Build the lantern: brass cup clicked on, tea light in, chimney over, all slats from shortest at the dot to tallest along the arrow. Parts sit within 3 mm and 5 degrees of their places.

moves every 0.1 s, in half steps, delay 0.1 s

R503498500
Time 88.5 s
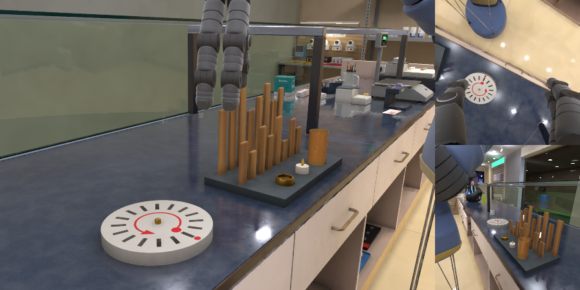C516 R507516382501600501480501402152t500408677i515590678m485590678e546409484

B500503495
B499511481
B497521463
B496530449
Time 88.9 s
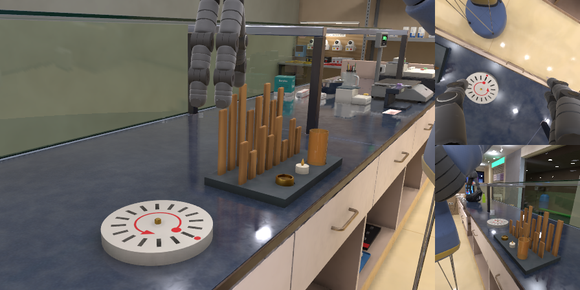C516 R504516386501600500476501403152t500408677i515590678m485590678e547409485

B497535441
B497536439
B497534443
B497528453
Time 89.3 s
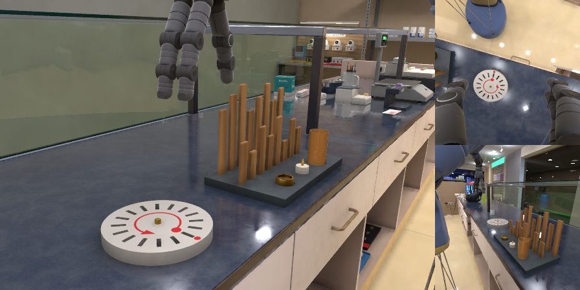C516 R496516398501600501459501409152t500408677i515590678m485590678e556409489

B498519467
B499509485
hold
hold
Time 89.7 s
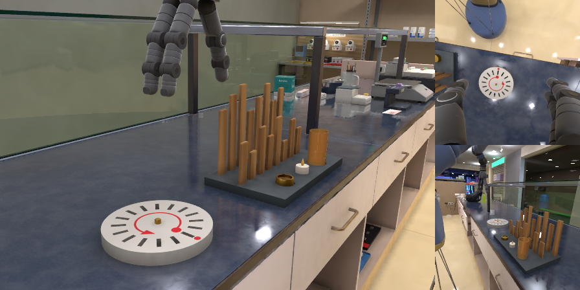C516 R493516405501600500451501413152t500408677i515590678m485590678e561409491

hold
hold
hold
hold
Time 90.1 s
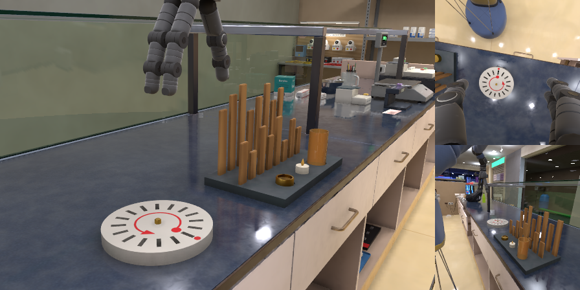C516 R493516405501600500451501413152t500408677i515590678m485590678e561409491

R501498498
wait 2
R505492503t500507500i500493500m500493500
R511490512t500512500i500488500m500488500
R523502530t500511500i500489500m500489500
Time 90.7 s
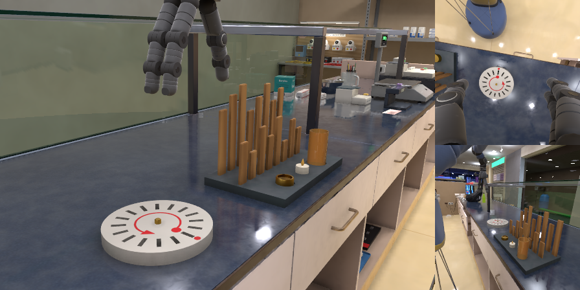C516 R493515405501600500451501413152t500410677i515589678m485589678e561409491

R532518549t500509499i500490499m500490499
R537530562t500507499i500489499m500489499
R541538567t500506500i500489500m500489500e513514575
R545544568t500506500i500488500m500488500e515516576
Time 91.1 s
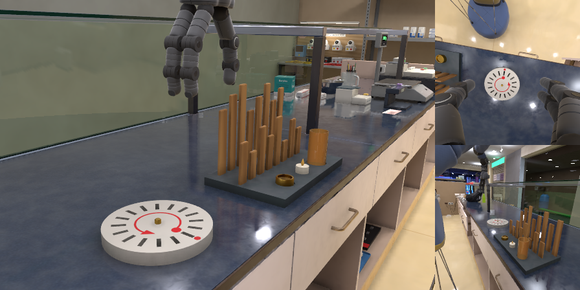C516 R499519415500600500451500413127t500423677i515573678m485573678e563410503

R546546566t500507500i500487500m500487500e515522576
R542546566t500508500i500488500m500488500e515526576
R542546566500500500500t500508500i500488500m500488500e517526573
R542546566t500508500i500488500m500488500e520526573
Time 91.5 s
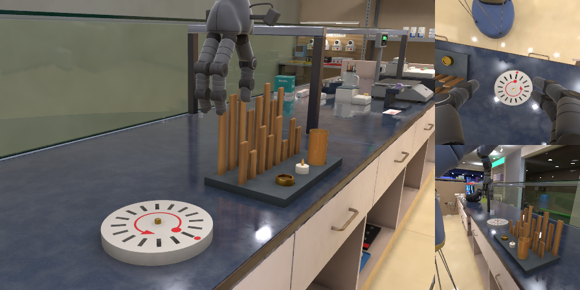C516 R509529431500600500452500412105t500432677i515559678m485559678e567414520

R542544566t500509500i500488500m500488500e521528571
R543546564500500500500t500510500i500489500m500489500e524528570
R543546564t500510500i500495500m500495500e527528570
R542546566500500500500t500510500i500495500m500495500e530528569
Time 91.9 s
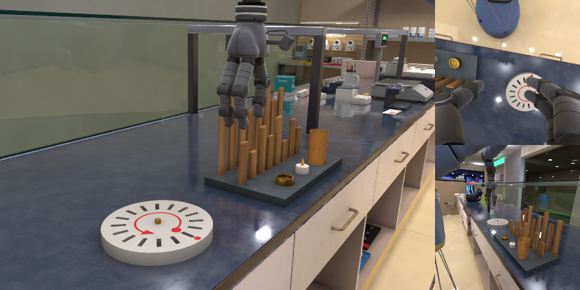C516 R518540447499600499452499413081t500442677i515545678m485545678e573420536

R542546566t500511500e530532569
R542546566500500500500t500502500e532534569
R542546566t500513498i500488498m500488498e536534567
R542546566500500500500t500505500i500499500m500499500e539534564
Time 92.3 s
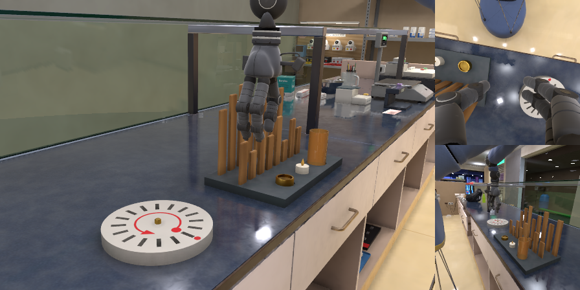C516 R528551462499600498452498412065t500453677i515541678m485541678e580427552

R540546565t500512498i500493499m500493499e540536565
R540546565t500499501i500506501m500506501e541536563
R542546566500500500500e545536561
R542548566e548536558
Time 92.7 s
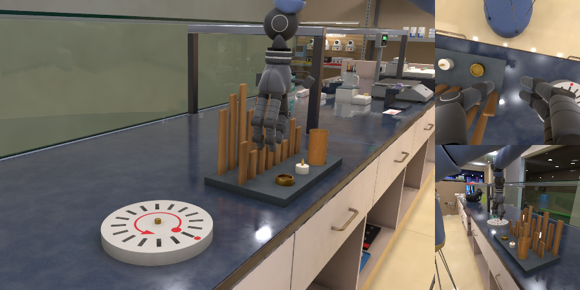C516 R537562477499600498452497412051t500462676i515535677m485535677e589434565

R540548565i500502500m500502500
R540548562
R536546557
R530544545
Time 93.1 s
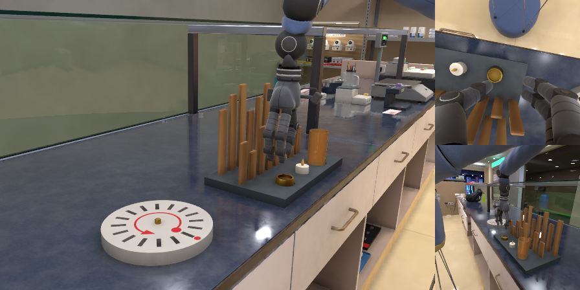C516 R546573492499600497452497412060t500458677i515540678m485540678e600443578

R521538529e520530524
R510528514
R503516502
R501508498
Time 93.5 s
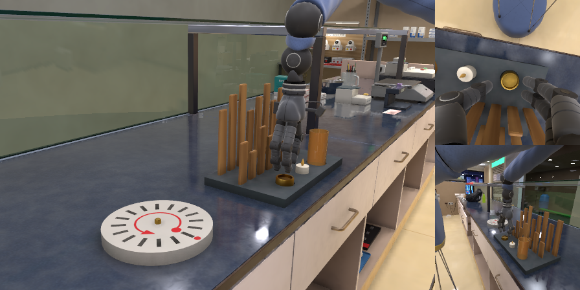C516 R551582500499600497452497412060t500458677i515540678m485540678e604449584

hold
hold
hold
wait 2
R499496494
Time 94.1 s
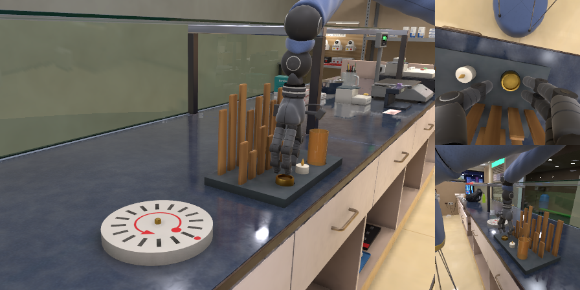C516 R551583500499600498452497412060t500458677i515540678m485540678e604450584

hold
R501496496
hold
hold
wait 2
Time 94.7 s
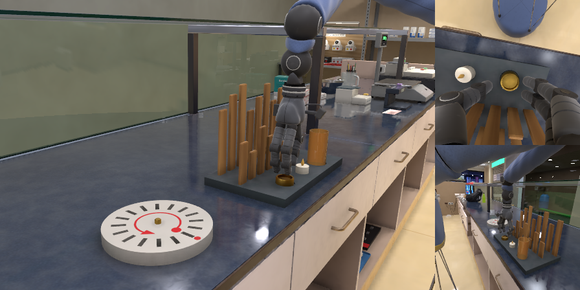C516 R551583499499600498452497412060t500458677i515540678m485540678e604450583

hold
R498512496t500502500i500499500m500499500
R496526495t500506499i500496500m500496500
R495532494t500502500i500499500m500499500
R496532495t500505499i500496499m500496499
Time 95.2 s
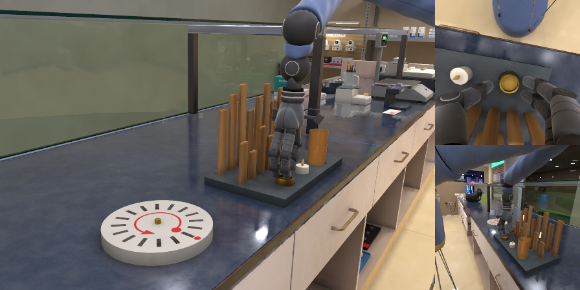C516 R550587499499600498452497412055t500461676i515538678m485539678e602452583

R501524496t500501500i500498500m500498500e490516498
R500512497t500505499i500496499m500496499e496508499
R500504497t500500501i500499501m500499501
hold
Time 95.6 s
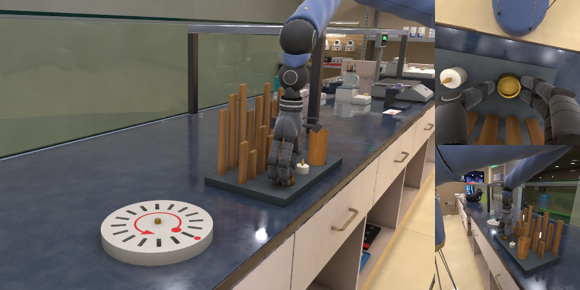C516 R550592499499600498452498412050t500463676i515536677m485536677e599455583

Rt500499501
Rt500504500i500495500m500495500
hold
Rt500505500i500494500m500494500
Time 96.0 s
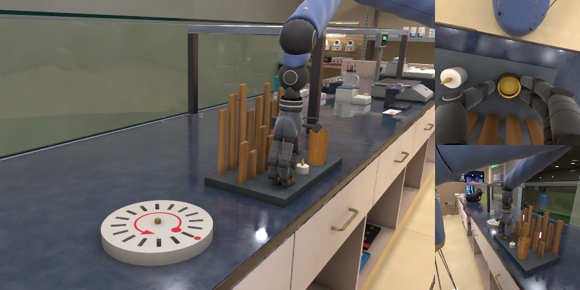C516 R550592499499600498452498412048t500464676i515534678m485534678e598455583

R501502496i500499500m500499500
Rt500505500
Rt500505500
hold
Rt500501499i500498499m500498499
Rt500506498i500494498m500494498
Rt500511497i500490498m500490498
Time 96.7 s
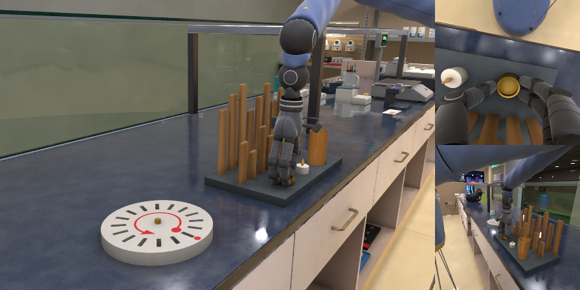C516 R550592499499600499452498412044t500466676i515532678m485532678e598455582

Rt500515496i500489497m500489497
hold
R501496498
R500486497
R496472492m500490498
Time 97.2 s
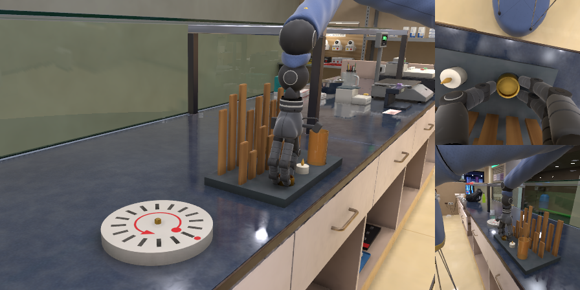C516 R549592499499600498452498412040t500467676i515530678m485530678e599456583

R489462485
R471466472
R450478456e455484464
R434486441e433488449
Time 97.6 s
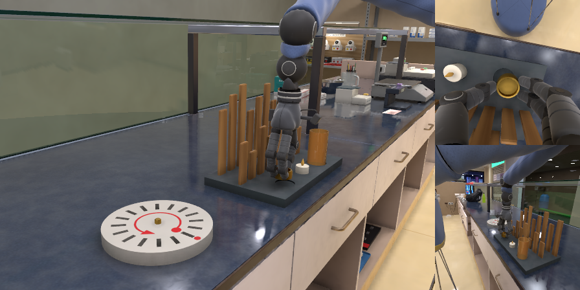C516 R546585496499600498452497412040t500467676i515530678m485530678e597452580

R423488432e425496443
R420490429e426502441
R420494429e427506437
R418494428e431506438
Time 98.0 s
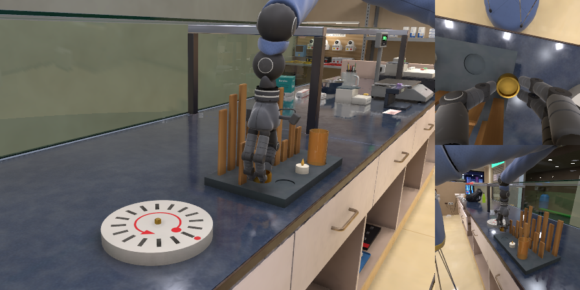C516 R530583482499600498452498412040t500467676i515530678m485530678e580449567

R418494428e434508434
R417492430e438508432
R417492430e440510432
R417494430e443512431
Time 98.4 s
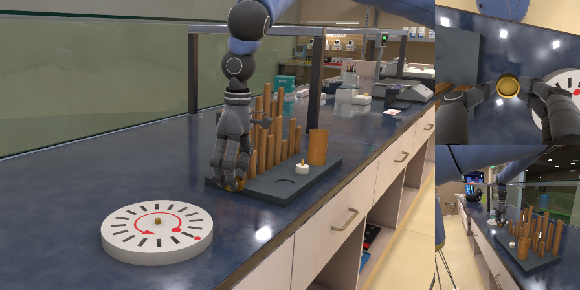C516 R511582467500600498452498412040t500468676i515530678m485530678e565450551

R417496430e446512428
R417494430e448512425
R419494431e450514421
R423496436e455516425
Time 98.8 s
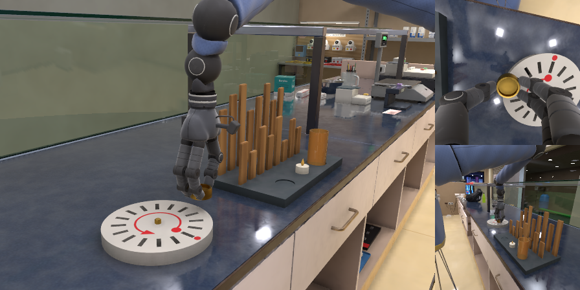C516 R492582452500600498452498413040t500468676i515530678m485530678e552452534

R432500443e462518432
R446508455e468520444
R462516466
R478520480
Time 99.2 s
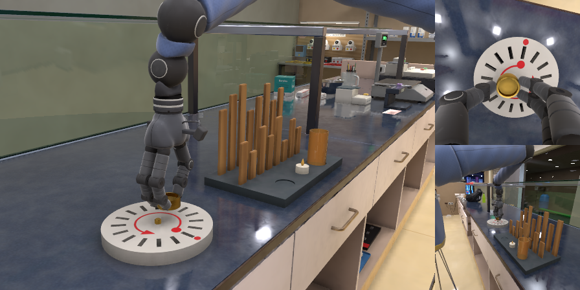C516 R477583439500600498452498412040t500468676i515530678m485530678e543455518

R493518493
R500510500
hold
hold
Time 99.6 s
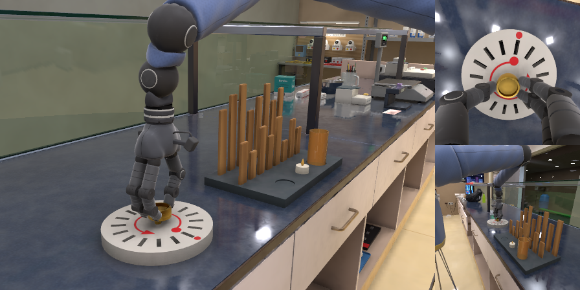C516 R473587437499600498452498413040t500468676i515530678m485530678e541458515

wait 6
R501498498
hold
hold
R499500494t500522493i500483495m500483495
R495500489t500533487i500475492m500474491
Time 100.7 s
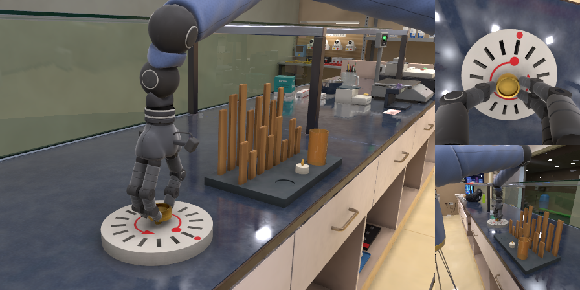C516 R473587437499600498452497413040t500468676i515530678m485530678e541458515

R496502492i500474492
R498504496t500533486i500473491m500473490
R501504498
R501504498
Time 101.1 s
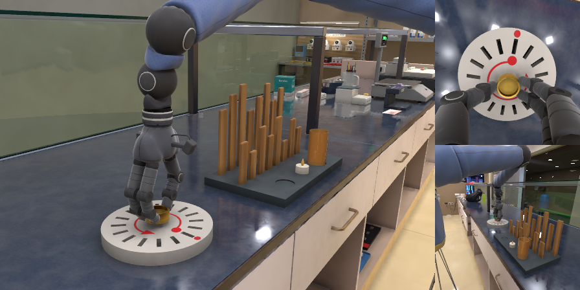C516 R472588436499600498452497413039t500469676i515530678m485530678e540459514

R501506498
R501506498
R501508498
R501510498
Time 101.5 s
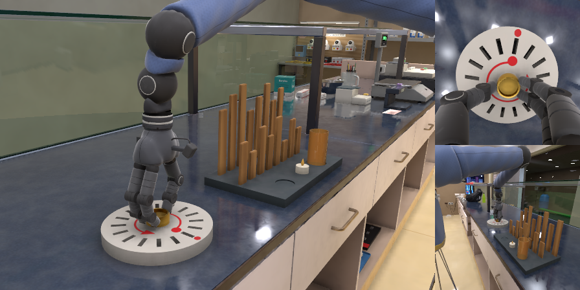C516 R472590436499600498452497413039t500469676i515530678m485530678e540461514

R501512498
R501516498
R501518498
R502518497
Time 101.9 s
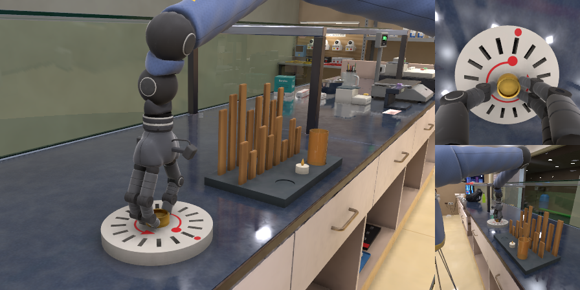C516 R472590436499600497452497413038t500469675i515531678m485530677e540461514

R502518497
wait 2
R501512498t500530489i500475492m500476492
R501508498t500528490i500477493m500477493
R501504498t500526491i500478494m500478494
R501502498t500525491i500479494m500479494
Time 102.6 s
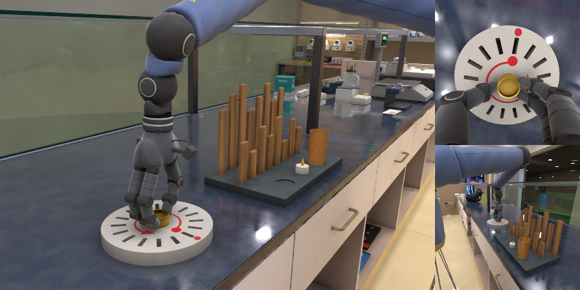C516 R472590436499600497452497412039t500469675i515530678m485530677e540462514

R501500498m500480494e499496494
R501498498t500524492i500480494e499496494
R501496498
hold
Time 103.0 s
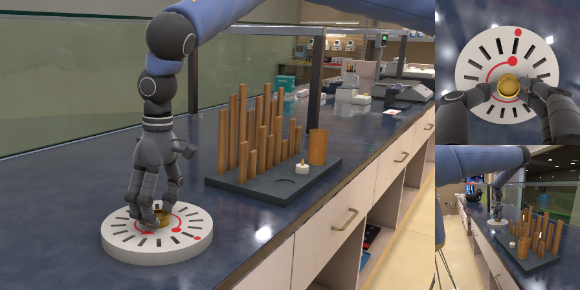C516 R472590436499600498452497412039t500469675i515531678m485530678e540460514

R501496498
hold
hold
Rt500512497i500490498m500490498
Rt500501500i500499500m500499500
Rt500499500i500501500m500501500
Rt500498500i500503500m500503500
Rt500497500i500503500m500503500
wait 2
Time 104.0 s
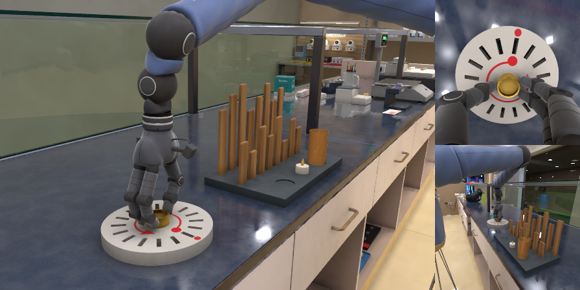C516 R472590436499600498452497413046t500465676i515534678m485534678e540460514

Ri500501500m500501500
R502490497t500499500m500501500
R501478498i500501500
R508464503
R518454510500498500500
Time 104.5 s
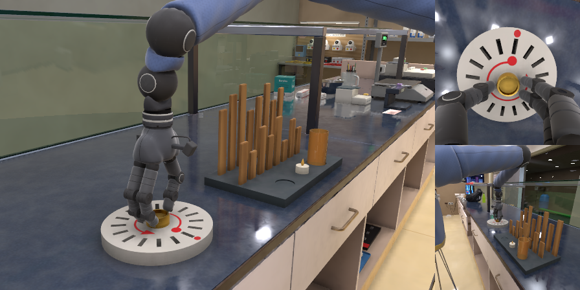C516 R472588436499600498452497413049t500464676i515535678m485535678e540459514

R536454525500496500500
R560464544500492500500e534470556
R575476557501490498500e544470570
R581480562501490498500e548474575
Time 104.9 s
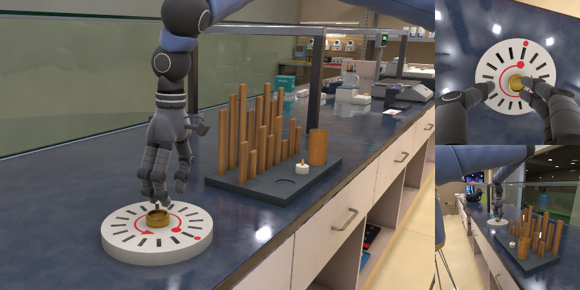C516 R480579442498600498455497411049t500464676i515536678m485535678e546452523

R583484563501490498500e551480577
R583486563501490498500e554482577
R583488563500488497500e556484573
R583488563500488497500e559486573
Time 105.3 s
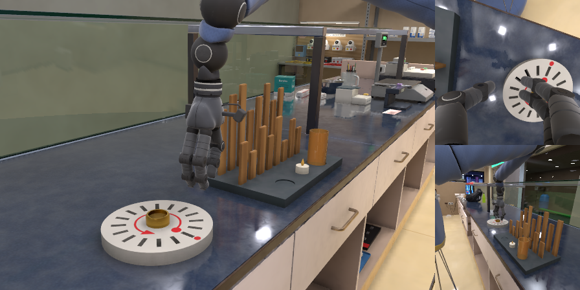C516 R499575456498600498462497408049t500464676i515536678m485535678e558446540

R582490564501490498500e561490570
R580490563501490498500e564490569
R579492565501488498500e568492567
R577496568501488498500e572496568
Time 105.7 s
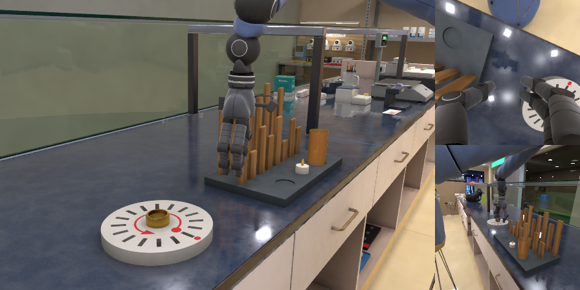C516 R517573471498600497470497405049t500464676i515536678m485535678e573442556

R573498573500488497500e577500568
R571498576500488497500e581502566
R569500575501488498500e583502563
R569502575501488498500
